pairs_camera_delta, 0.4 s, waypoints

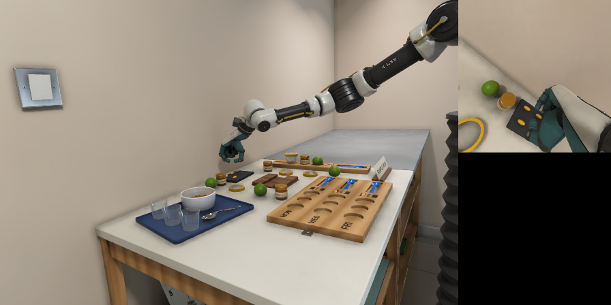R 14 43 1107, 8 98 18, -83 -4 56, 9, tips 17 30 106, 18 65 107, 6 43 74, -9 40 66, -22 39 59. Base. Camera 316, -7 -98 -18

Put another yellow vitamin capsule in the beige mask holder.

position x=+7 y=+57 z=+11 rotation rx=+0.0 ry=-1.1 rz=-0.2 grip=+1 thumb thumb_x=+0 thumb_y=+0 thumb_z=+1 index index_x=+0 index_y=+0 index_z=+0 middle middle_x=+0 middle_y=+0 middle_z=+0 ring ring_x=+0 ring_y=+0 ring_z=+0 little little_x=+0 little_y=+0 little_z=+0 | base forward=+0 left=+0 turn_left=+0.0
